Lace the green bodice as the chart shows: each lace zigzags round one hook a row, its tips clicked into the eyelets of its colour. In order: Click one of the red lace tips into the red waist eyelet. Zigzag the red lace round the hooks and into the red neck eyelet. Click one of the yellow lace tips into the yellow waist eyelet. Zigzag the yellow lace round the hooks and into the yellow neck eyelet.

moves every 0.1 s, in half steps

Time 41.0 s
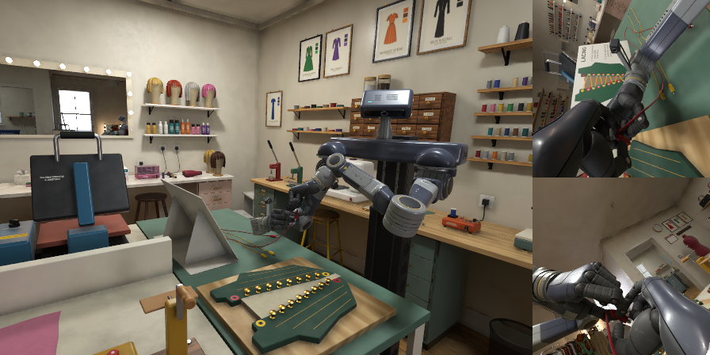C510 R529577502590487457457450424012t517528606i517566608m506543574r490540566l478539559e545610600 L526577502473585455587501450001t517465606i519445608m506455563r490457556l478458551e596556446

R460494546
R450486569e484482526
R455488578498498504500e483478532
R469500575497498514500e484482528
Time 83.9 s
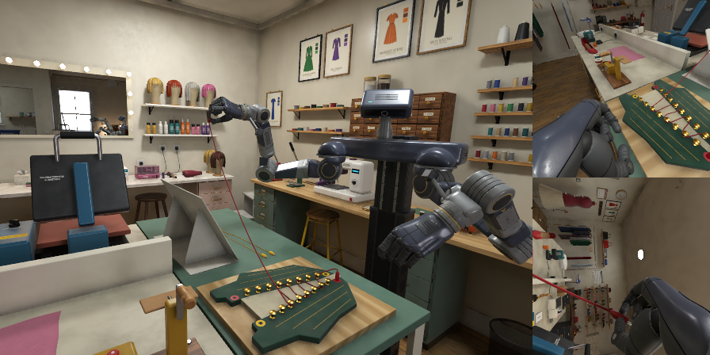C510 R442492533408537488490448415000t518536607i519556607m507545563r490543556l478542551e501549602 L572571410478587545590500543010t517471606i518435608m506457574r490460566l478461559e664567433

R484468528
R491480517
hold
hold
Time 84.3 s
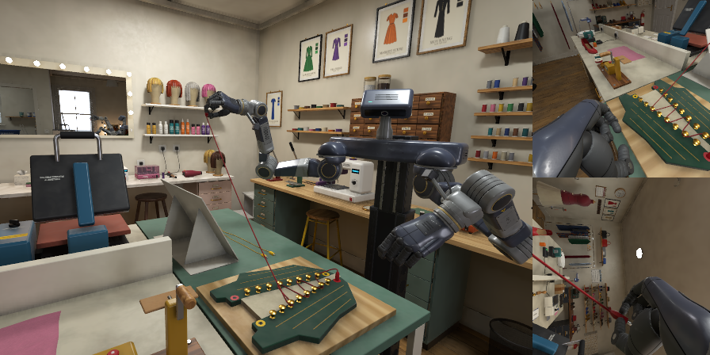C510 R439487536408537488490447416000t518536607i519556607m507545563r490543556l478542551e501546602 L573571410478587545590500543010t517471606i518435608m506457574r490460566l478461559e664567433

hold
hold
hold
R504498502
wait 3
R504502498
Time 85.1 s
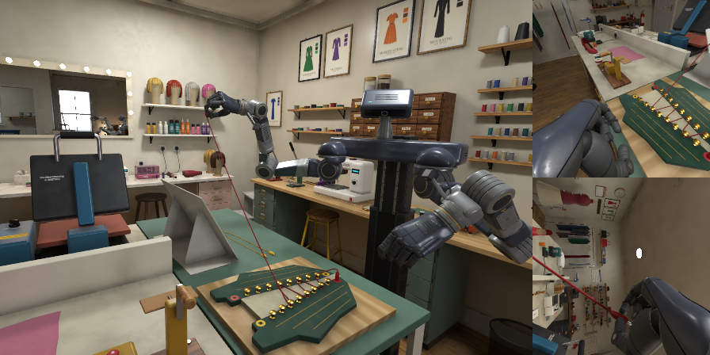C510 R440487536408537488490447416000t518536607i519556607m507545563r490543556l478542551e501546602 L573571410478587545590500543010t517471606i518435608m506457574r490460566l478461559e664567433

R506516481502496500500
R509534461506492497500e497512490
R513552443508490497500e497522486
R518562430508488497500e496530480
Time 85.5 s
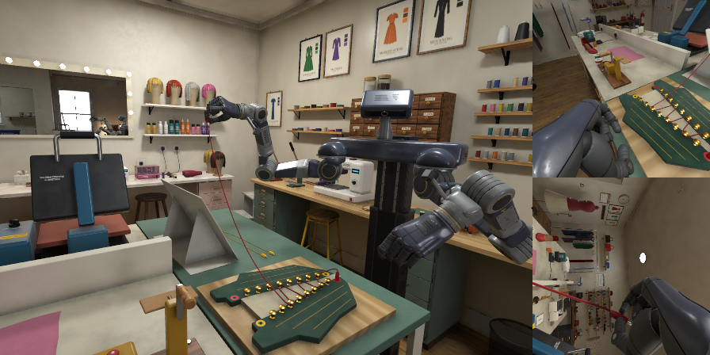C510 R441495528409538485493450413000t518536607i519556607m507545563r490543556l478542551e500550601 L573571410478587545590500543010t517471606i518435608m506457574r490460566l478461559e664567433

R524568428508488497500e495532472
R528568429508488497500
R532570433510486497500
R538570436514482497500
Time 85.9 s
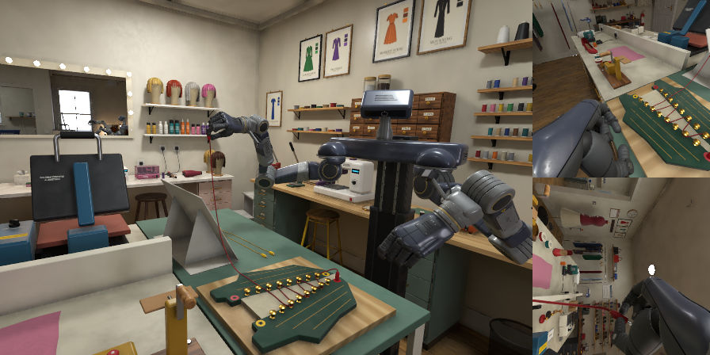C510 R447510512411541479501456410000t518536607i519556607m507545563r490543556l478542551e500557595 L572571410478587545590500543010t517471606i518435608m506457574r490460566l478461559e664567433

R543570440516480495500
R545568442514480495500
R547568444514480495500e503522486
R547570444514480495500e503520486
